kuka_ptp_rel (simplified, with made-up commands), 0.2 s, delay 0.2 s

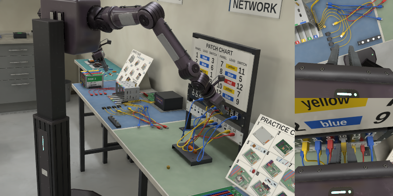R joints 39 107 -106 77 16 11 115, 278 -777 247, 60 -31 -74, -47 -88 0, 13. L joints 55 46 -74 133 -73 -37 112, 350 48 286, 28 -32 -90, -77 -64 -1, 23. Torso joints 926. Base. Camera -1177 -1419 805, 76 57 -31, 61 -79 4

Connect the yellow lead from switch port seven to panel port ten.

R: PTP_REL {A1 0.01, A2 -0.07, A3 0.00, A4 -0.09, A5 -0.03, A6 0.03, A7 0.02}
R: GRIP(0.0)
L: PTP_REL {A1 0.02, A2 -0.07, A3 -0.01, A4 -0.07, A5 -0.03, A6 0.01, A7 0.02}
